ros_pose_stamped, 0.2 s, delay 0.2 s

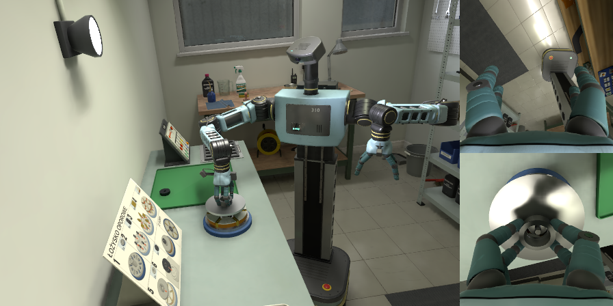R 533 -234 111, 0 0 -100, -98 -19 0, 38, tips 19 -26 130, 19 28 131, -19 27 131, -19 -25 131. L 331 300 207, 0 0 -100, 0 -100 0, 112, tips 19 66 131, 19 -66 131, -19 -66 131, -19 66 131. Base. Camera 1500 289 783, -82 -41 -40, -41 91 -8
right_pose: {position: {x: 0.5329, y: -0.2336, z: 0.1114}, orientation: {x: 0.772, y: -0.636, z: -0.001, w: 0.000}}
right_gripper: {position: 0.0378}
right_thumb: {thumb_x: 0.0193, thumb_y: -0.0256, thumb_z: 0.1301}
right_index: {index_x: 0.0186, index_y: 0.0284, index_z: 0.1307}
right_middle: {middle_x: -0.0186, middle_y: 0.0271, middle_z: 0.1310}
right_ring: {ring_x: -0.0186, ring_y: -0.0249, ring_z: 0.1307}
left_pose: {position: {x: 0.3315, y: 0.2997, z: 0.2074}, orientation: {x: -1.000, y: 0.000, z: 0.001, w: 0.001}}
left_gripper: {position: 0.1117}
left_thumb: {thumb_x: 0.0186, thumb_y: 0.0661, thumb_z: 0.1310}
left_index: {index_x: 0.0186, index_y: -0.0661, index_z: 0.1310}
left_middle: {middle_x: -0.0186, middle_y: -0.0661, middle_z: 0.1310}
left_ring: {ring_x: -0.0186, ring_y: 0.0661, ring_z: 0.1310}
base: {forward: 0.0000, left: 0.0000, turn_left: 0.000}

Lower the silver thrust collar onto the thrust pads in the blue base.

right_pose: {position: {x: 0.5295, y: -0.2331, z: 0.1075}, orientation: {x: 0.773, y: -0.635, z: 0.000, w: 0.001}}
right_gripper: {position: 0.0233}
right_thumb: {thumb_x: 0.0184, thumb_y: -0.0008, thumb_z: 0.1202}
right_index: {index_x: 0.0196, index_y: -0.0106, index_z: 0.1127}
right_middle: {middle_x: -0.0176, middle_y: -0.0119, middle_z: 0.1110}
right_ring: {ring_x: -0.0176, ring_y: 0.0131, ring_z: 0.1117}
left_pose: {position: {x: 0.3304, y: 0.3002, z: 0.2076}, orientation: {x: -1.000, y: 0.000, z: 0.001, w: 0.000}}
base: {forward: 0.0001, left: 0.0000, turn_left: 0.000}
